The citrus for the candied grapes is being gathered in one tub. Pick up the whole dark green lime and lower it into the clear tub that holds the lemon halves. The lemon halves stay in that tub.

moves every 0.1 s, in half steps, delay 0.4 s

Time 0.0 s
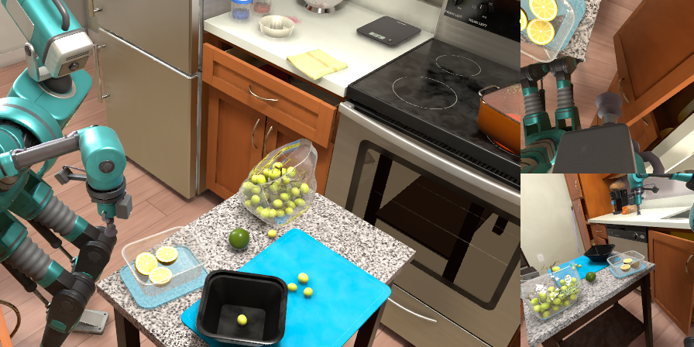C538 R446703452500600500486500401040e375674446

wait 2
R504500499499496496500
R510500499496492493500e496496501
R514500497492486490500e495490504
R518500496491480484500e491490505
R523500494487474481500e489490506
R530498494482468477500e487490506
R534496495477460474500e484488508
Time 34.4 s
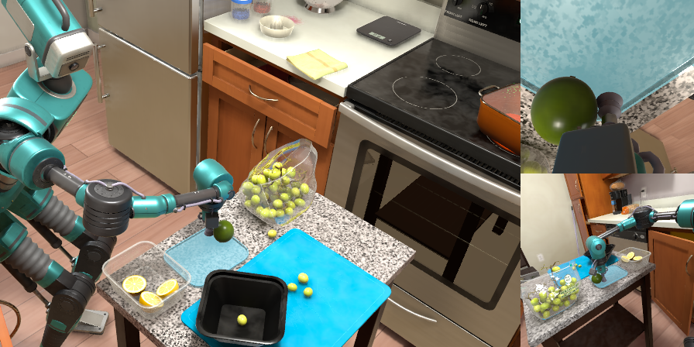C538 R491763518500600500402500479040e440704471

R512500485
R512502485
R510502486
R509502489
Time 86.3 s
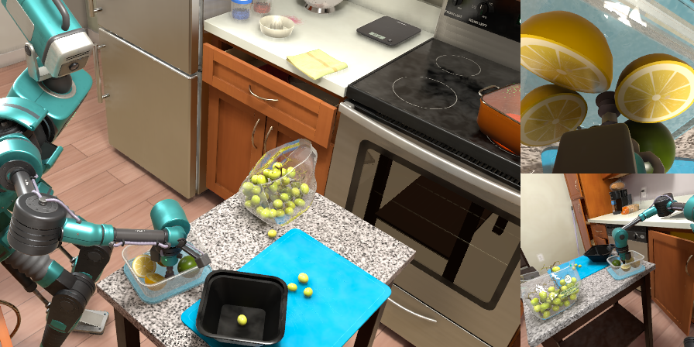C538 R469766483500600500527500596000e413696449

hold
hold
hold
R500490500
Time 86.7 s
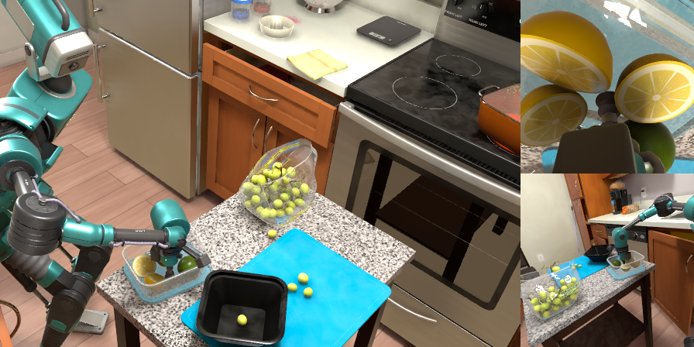C538 R470766483500600500527500596040e413696449

R500476500
R500450500
R500420500
R500402500
R500398500e487464500
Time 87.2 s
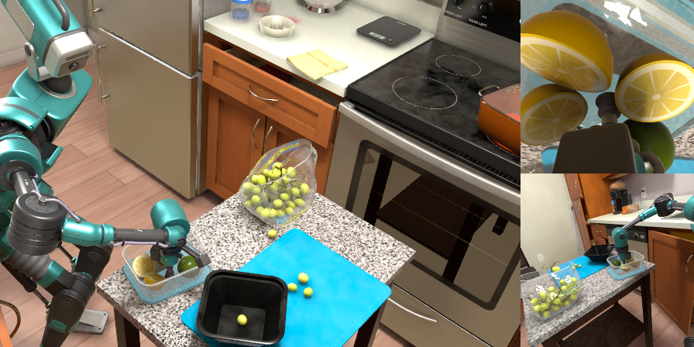C538 R470763483500600500527500596040e412696449

R500412500e490466501
R501438502
R500466500
R500488500
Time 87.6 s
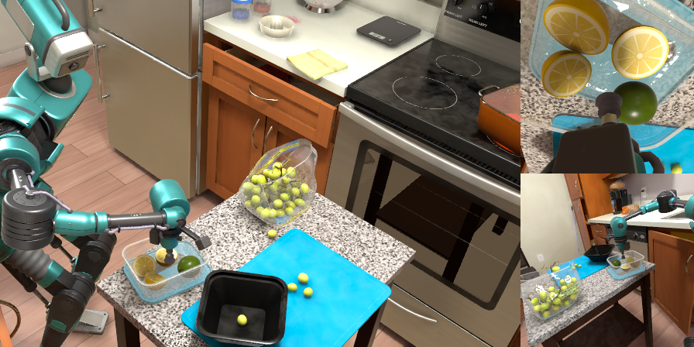C538 R469746483500600500527500596040e409690448

hold
hold
hold
hold
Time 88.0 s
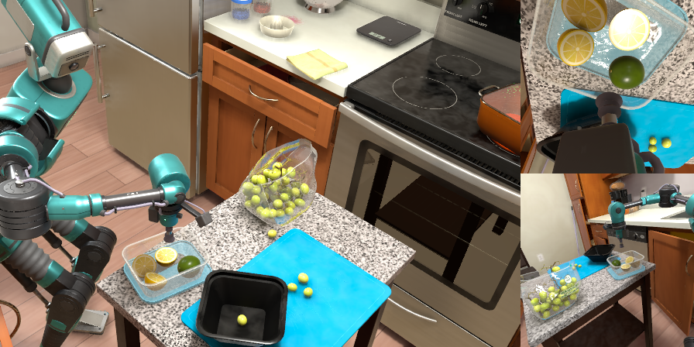C538 R469734483500600500527500596040e408687448

hold
hold
hold
hold
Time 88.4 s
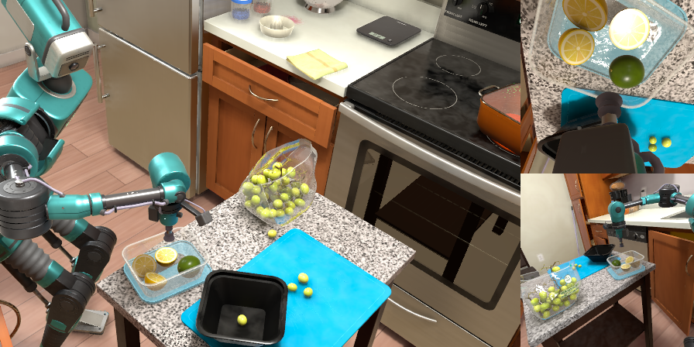C538 R469734483500600500527500596040e408687448

hold
hold
hold
hold
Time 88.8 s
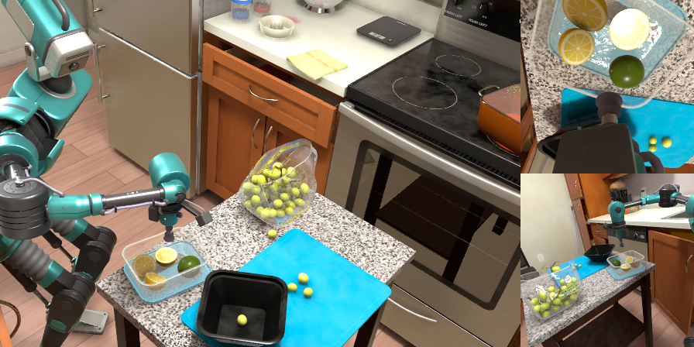C538 R469735483500600500527500596040e408687448

done
